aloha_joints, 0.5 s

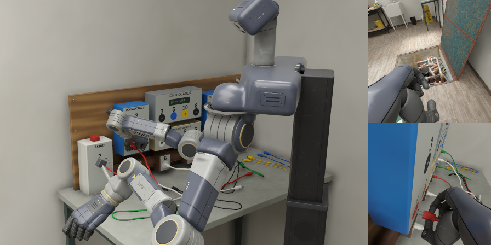R joints 7 53 -14 49 -38 -107 126, 602 -384 167, 29 -32 -90, -60 -79 9, 3, tips 17 34 106, 19 58 108, 6 46 62, -10 44 55, -23 42 50. L joints 69 48 -101 113 3 -89 115, 486 272 140, 39 -16 -91, -43 -90 -2, 12, tips 17 -27 106, 17 -66 108, 7 -43 74, -10 -40 66, -21 -39 60. Torso joints 644. Base. Camera -121 1257 769, 28 -92 -26, -95 -30 1
[1.207, 0.838, -1.758, 1.970, 0.056, -1.552, 2.007, 0.13, 0.017, -0.027, 0.106, 0.017, -0.066, 0.108, 0.007, -0.043, 0.074, -0.010, -0.040, 0.066, -0.021, -0.039, 0.060, 0.125, 0.917, -0.251, 0.848, -0.660, -1.863, 2.206, 0.03, 0.017, 0.034, 0.106, 0.019, 0.058, 0.108, 0.006, 0.046, 0.062, -0.010, 0.044, 0.055, -0.023, 0.042, 0.050, 0.644, 0.000, 0.000, 0.000]

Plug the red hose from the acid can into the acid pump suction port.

[1.206, 0.838, -1.757, 1.969, 0.057, -1.551, 2.006, 0.13, 0.017, -0.027, 0.106, 0.017, -0.066, 0.108, 0.007, -0.043, 0.074, -0.010, -0.040, 0.066, -0.021, -0.039, 0.060, 0.126, 0.948, -0.246, 0.790, -0.655, -1.834, 2.214, 0.00, 0.019, 0.047, 0.100, 0.021, 0.044, 0.099, 0.006, 0.046, 0.062, -0.010, 0.044, 0.055, -0.022, 0.042, 0.051, 0.644, 0.000, 0.000, 0.000]
